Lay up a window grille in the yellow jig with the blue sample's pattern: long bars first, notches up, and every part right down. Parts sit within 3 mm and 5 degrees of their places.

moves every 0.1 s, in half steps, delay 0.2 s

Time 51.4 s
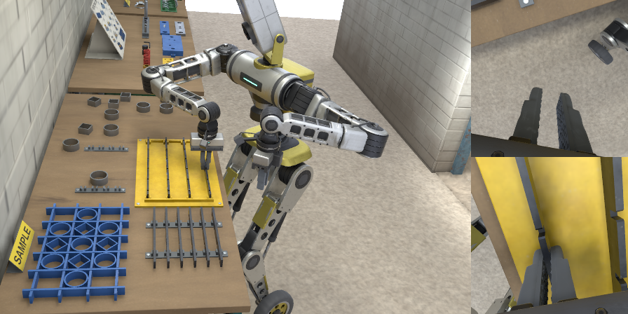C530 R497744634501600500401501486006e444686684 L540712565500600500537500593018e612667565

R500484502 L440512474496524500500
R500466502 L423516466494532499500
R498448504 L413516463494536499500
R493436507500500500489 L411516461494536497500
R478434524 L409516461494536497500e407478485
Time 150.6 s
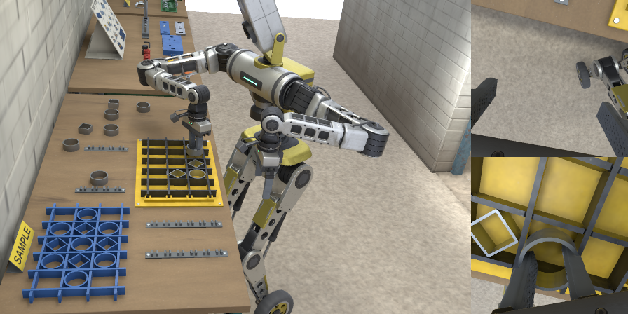C530 R486737649499600499438500578028e438687702 L540712565500600500486500599110e612667566

R500520500
R500522500
R500522500
R500518500
R500512500
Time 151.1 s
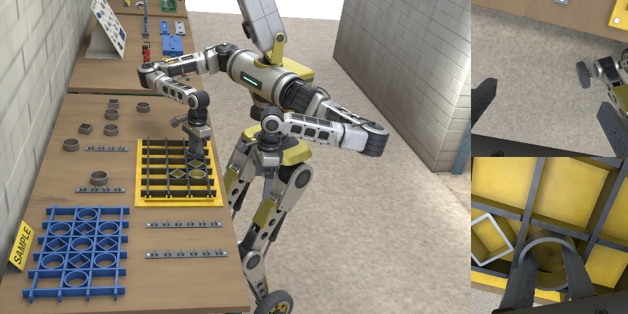C530 R486742649499600499438500579028e438690703 L540712565500600500486500599110e612667566

R500506500
hold
hold
R500500500500500500490
R500500500500500500490
R500500500500500500490
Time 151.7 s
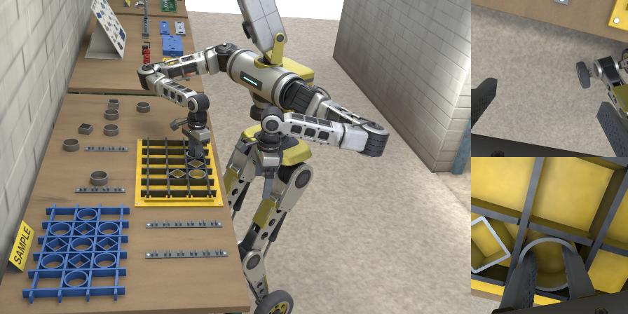C530 R486744649499600499438500579027e438691703 L540712565500600500486500599110e612667566

R500500500500500500495
hold
hold
R500490500
R500474500
R498454502
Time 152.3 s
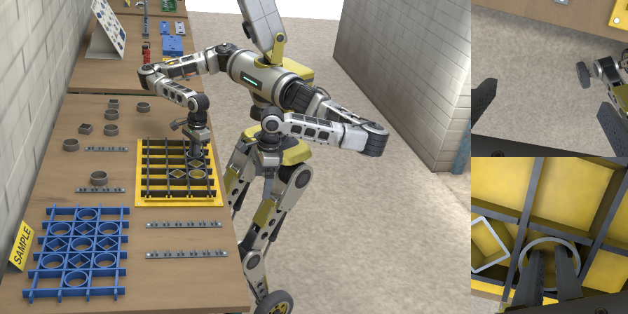C530 R486744649499600499438500579013e438690703 L540712565500600500486500599110e612667566

R495436506500502500500
R482436518500506500493
R464450539500508500500
R446470559500510500500
R435488572500512500500
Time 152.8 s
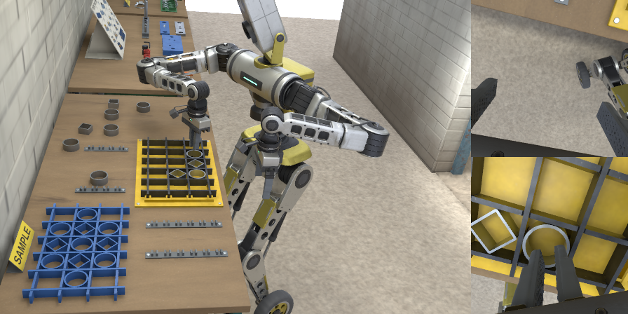C530 R484730652499600499440501580003e436683708 L540712564500600500486500599110e612667566

R428498577500514498500
R426500579500514498500
R424500581502512500500
R424500581502512500500
R424500581502514500500
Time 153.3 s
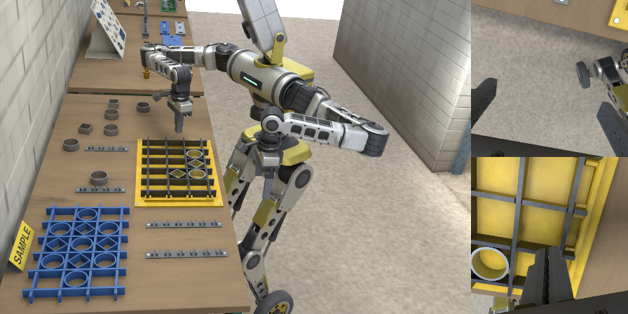C530 R466727671500600498450502587003e438679741 L540712565500600500486500599110e612667566

R424500581500514500500
R426502581500514500500
R426500579500514502500
R424500579502512502500
R424500579502512500500
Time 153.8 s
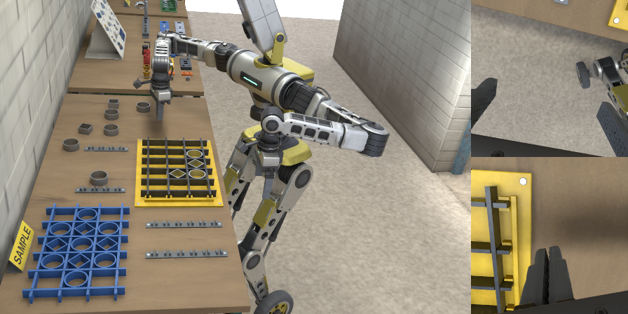C530 R445728693500600499461501592003e452674767 L540712565500600500486500599110e612667566

R426500581502514500500
R426500581500514500500
R424500581500514500500
R424500579500514500500
R424500579502512502500
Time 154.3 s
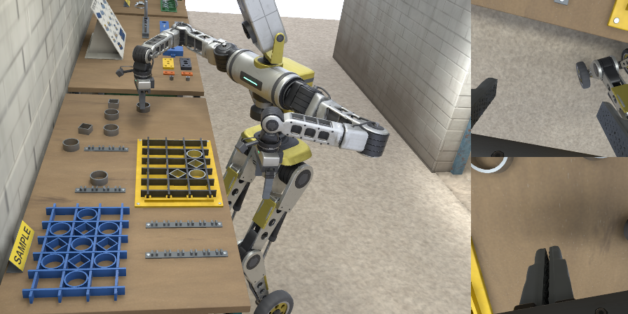C530 R425728714500600499472501596003e462669778 L540712565500600500486500599110e612667566

R426500579502512502500
R426500581500514500500
R424500581500514500500
R430502573502512500500
R442502561502510500500
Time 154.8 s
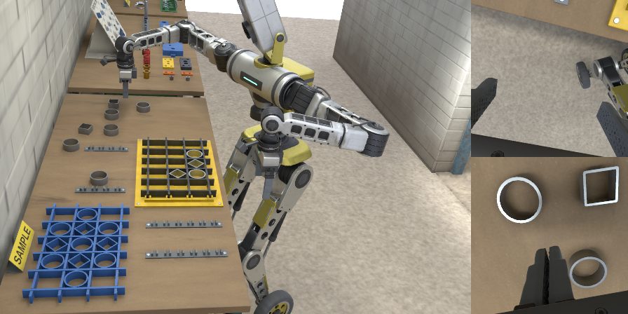C530 R405727736500600499485501599003e463669778 L540712565500600500486500599110e612667566

R458506542502508502500
R478514524
R491516509
hold
R500502498500500500500
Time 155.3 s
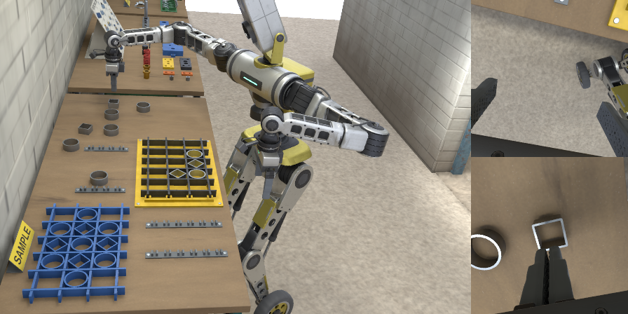C530 R394730748500600500491500600003e460670776 L540712565500600500486500599110e612667566

hold
hold
R500518500
R500538500
R500556500
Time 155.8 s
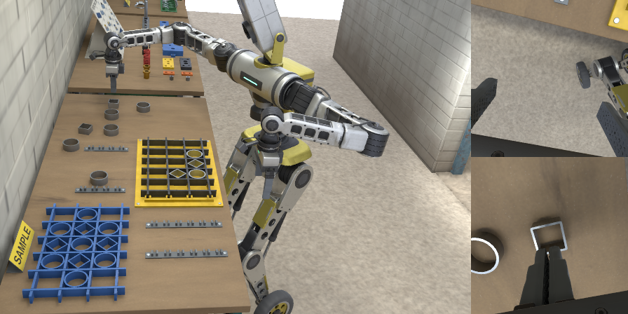C530 R394731748500600500491500600003e460670776 L540712565500600500486500599110e612667566

R500564500
R500554500
R500536500500498500500
R500516500
R500506500500500500517
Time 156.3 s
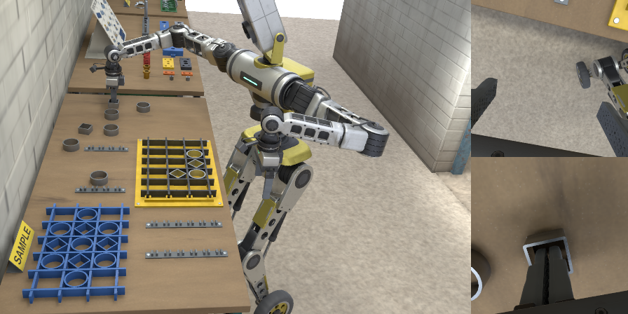C530 R394745748500600500491500600003e459672774 L540712565500600500486500599110e612667566

hold
hold
hold
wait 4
R500482500
R500464500
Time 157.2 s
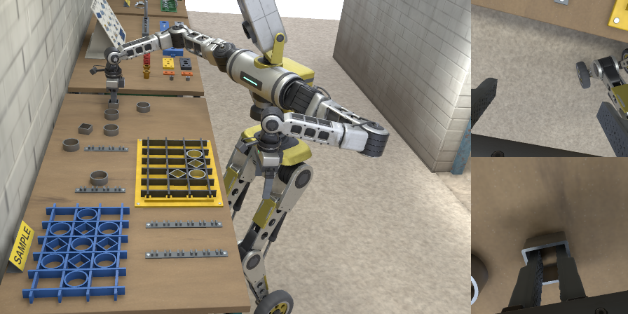C530 R394746748500600500491500600017e458672774 L540712565500600500486500599110e612667566

R500448498
R505440494500498500500
R516438479500492500500
R528444463500488500500
R542462440500484500500
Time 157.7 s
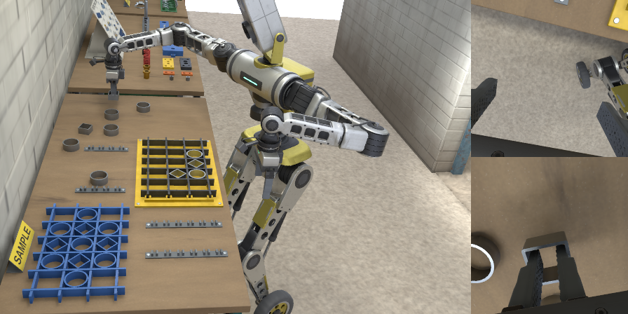C530 R395733746500600500488500599017e461670776 L540712565500600500486500599110e612667566

R556484425500482500500
R564496418500482498500
R565500414500480498500
R565500412498480500500
R567500412498480500500
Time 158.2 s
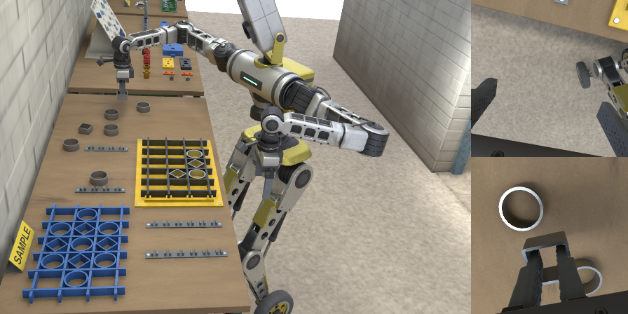C530 R409728727500600500472500596017e461669777 L540712565500600500486500599110e612667566

R567500412500480498500
R565500412500480498500
R565500412500482500500
R567500412500482500500e458520456
R567498412498480500500
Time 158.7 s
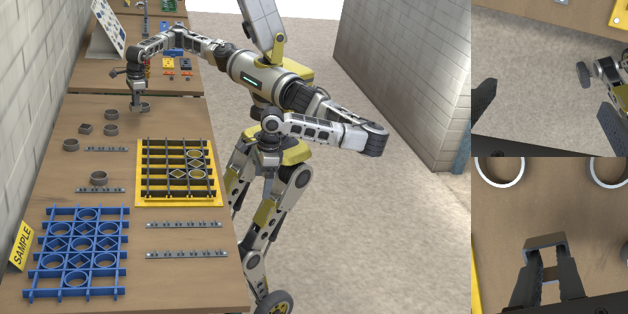C530 R427728704500600500456500590017e454674770 L540712565500600500486500599110e612667566

R565498412498480500500
R565500414500480498500
R565500414500480498500
R567500412500480500500
R567500412500480500500e464520398
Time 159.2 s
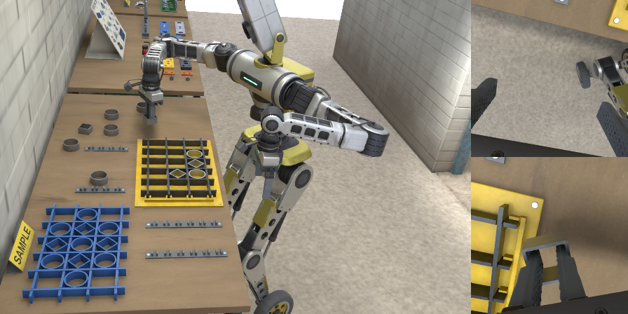C530 R444728680500600500440500580017e442680752 L540712565500600500486500599110e612667566

R567500412500480500500e471514393
R565500414498480500500
R565500414498482500500
R560500420500482500500
R549510436500484500500
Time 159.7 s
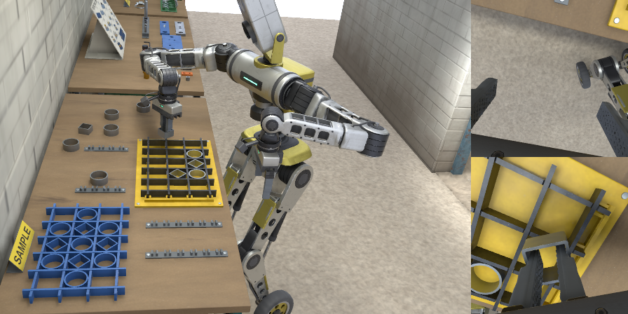C530 R462728657500600500427500568017e435685723 L540712565500600500486500599110e612666566

R535522455500488500500
R516532478498494498500
R505536492498496498500
R500524500
hold
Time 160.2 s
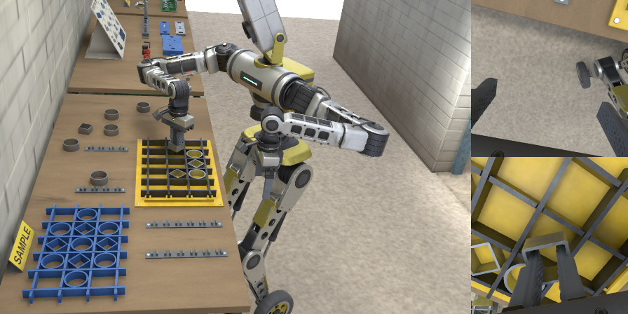C530 R470734646500600500420500561017e437689710 L540712565500600500486500599110e612666566

hold
hold
R500504502500500502500
R500508502
R500512502
R500514500
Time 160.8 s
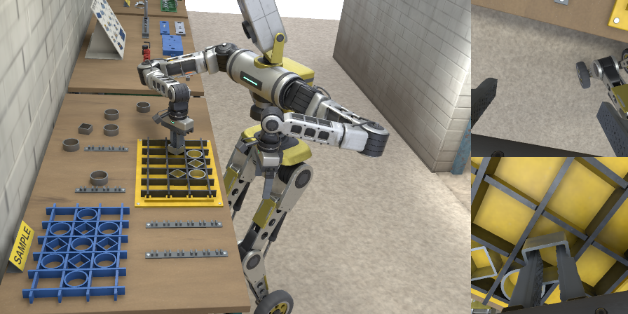C530 R470736647500600500420500560017e437690710 L540712565500600500486500599110e612666566

R500518500
R500520500
R500522500
R500522500
R500518500
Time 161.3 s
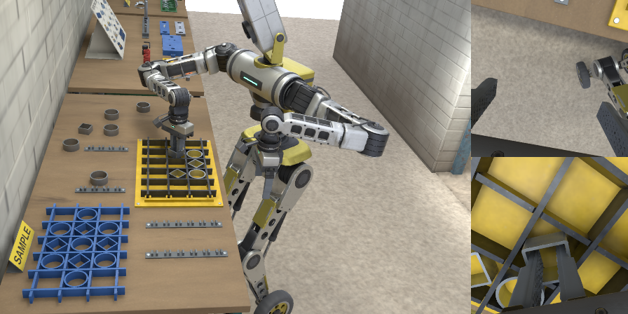C530 R470740647499600500420500560017e438693711 L540712565500600500486500599110e612666566

R500512500
hold
hold
R500500500
hold
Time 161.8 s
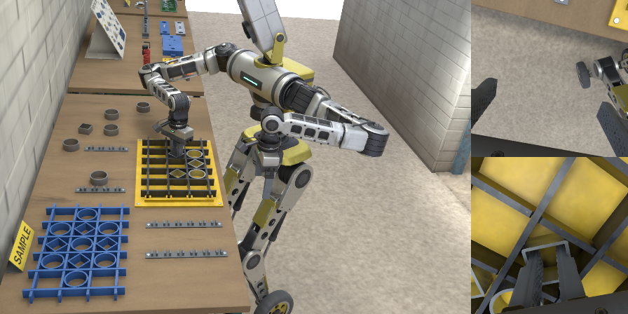C530 R470744647500600500420500560017e438694711 L540712565500600500486500599110e612666566

R500500500500500500492
R500500500500500500492
R500500500500500500492
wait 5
R500496500
R500480500
R500462500500498500503
R496442504500498500503
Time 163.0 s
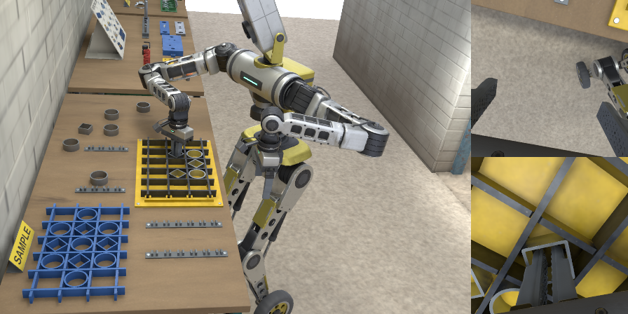C530 R470743647500600500420500560007e438693711 L540712565500600500486500599110e612666566

R489432513500498500500
R471444531500496500500
R451464551500494500500
R433484570500494500500
R424494579500492500500
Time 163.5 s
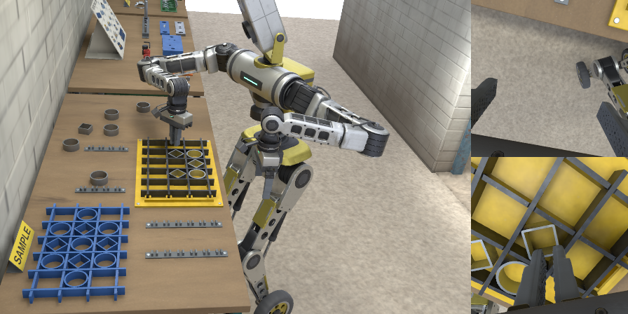C530 R466729651499600499419500558010e435686719 L540712565500600500486500599110e612666566

R420500580502492500500
R420500580502492500500
R422502581500492500500
R421502583500492500500
R419500582500492500500
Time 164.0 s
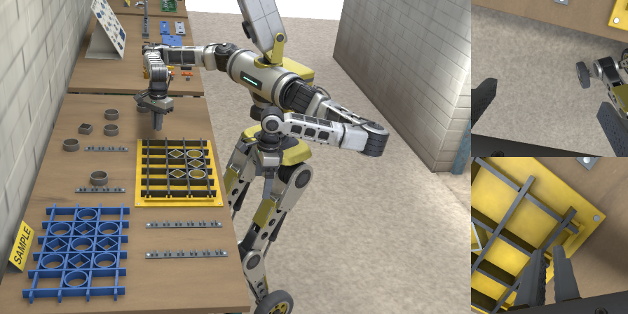C530 R445727672499600500415500552010e440681746 L540712565500600500486500599110e612666566

R420500580500492500500
R422500581502492500500
R422500581502492500500
R420500580500492500500
R420500580500492500500
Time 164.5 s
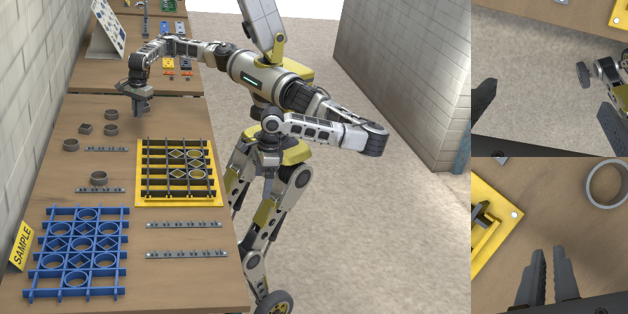C530 R424728694500600500411500546010e449676763 L540712565500600500486500599110e612666566

R420500580500492502500
R422500579502492502500
R431500571502492500500
R444502559500494500500
R466510537
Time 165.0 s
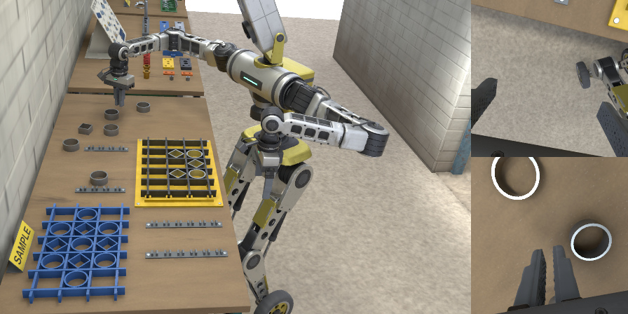C530 R403728716500600500408500540010e453674768 L540712565500600500486500599110e612666566

R484516517
R496514504
hold
hold
hold
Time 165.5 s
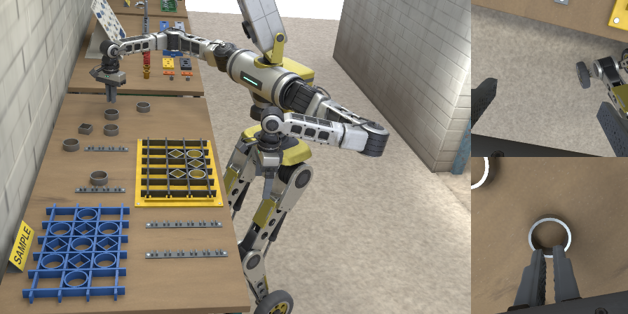C530 R397730722500600499408500538010e453675768 L540712565500600500486500599110e612666566

R500518500502498500500
R500538500
R500556500
R500564500
R500554500
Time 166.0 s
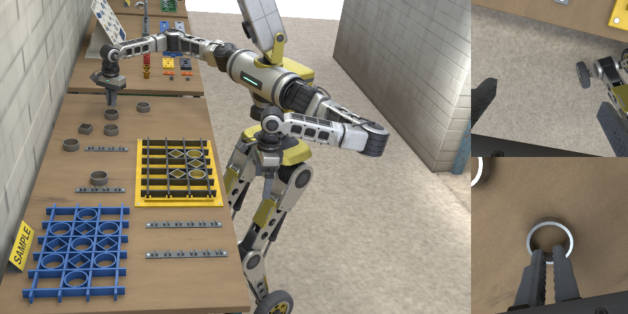C530 R397737722500600500407500537010e452676768 L540712565500600500486500599110e612666566

R500536500
R500516500
R500506500500500500521
hold
hold
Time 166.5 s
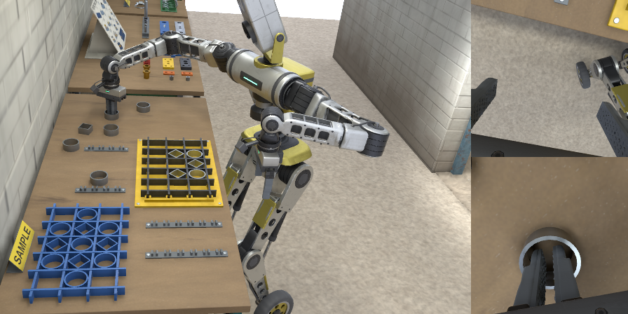C530 R397746722500600500407500537024e452678767 L540712565500600500486500599110e612666566

hold
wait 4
R500482500
R500462500
R500444498
R505438494
